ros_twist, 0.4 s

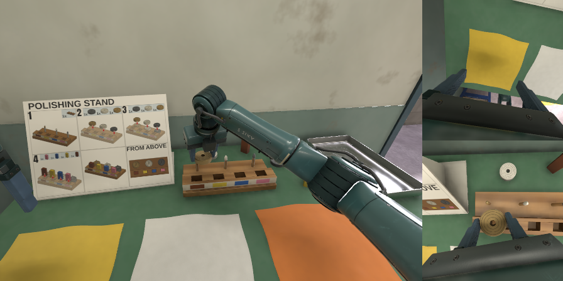R 603 -32 118, 33 8 -94, 25 -97 1, 55. L 368 333 209, -1 0 -100, 1 -100 0, 110. Base. Head -6 31. Camera 119 -9 467, 85 -9 -52, -10 -99 0

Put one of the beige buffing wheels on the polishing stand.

right_twist: {linear: {x: 0.054, y: 0.023, z: -0.013}, angular: {x: 0.00, y: 0.00, z: 0.00}}
right_gripper: {position: 0.049}
left_twist: {linear: {x: 0.000, y: 0.000, z: 0.000}, angular: {x: 0.00, y: 0.00, z: 0.00}}
left_gripper: {position: 0.110}
cmd_vel: {linear: {x: 0.000, y: 0.000}, angular: {z: 0.000}}
head: {pan: 0.00, tilt: 0.00}
